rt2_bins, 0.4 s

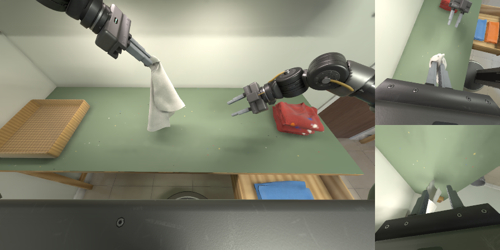R 499 -197 982, 12 70 -71, -88 -26 -40, 45. L 500 121 1193, 21 -56 -80, -98 -9 -19, 7. Base. Head 0 54. Camera 123 0 1384, 58 0 -81, 0 -100 0

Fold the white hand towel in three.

0 128 129 130 130 129 126 151 127 123 135 127 126 127 240 128 128 128 128 128
